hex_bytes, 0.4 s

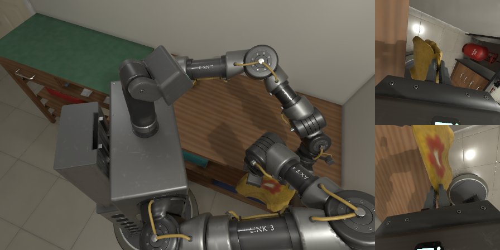R 291 799 295, 24 96 15, -32 22 -92, 8. L 424 799 257, -9 89 -45, -29 -45 -84, 8. Base. Camera 942, 4 84 54, 100 -4 0

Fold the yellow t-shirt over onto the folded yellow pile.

79A87FA49800800800EE17D66DFA10800800800EE3800800800
